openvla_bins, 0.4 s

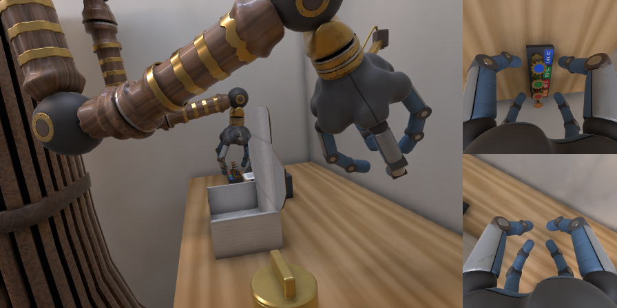R 248 0 447, 58 65 50, 2 60 -80, 46, tips 0 -33 179, 33 0 179, 0 33 179, -33 0 179. L 13 54 1128, -4 95 31, -61 22 -76, 106, tips 0 63 179, 62 0 179, 0 -63 179, -62 0 179. Base. Camera 319, -11 -98 -19

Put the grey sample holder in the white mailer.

128 128 128 128 128 128 60 128 128 128 128 128 128 128 128 128 128 128 128 124 134 142 108 135 105 139 128 128 128 128 128 128 128 128 128 128 128 128 128 128 128
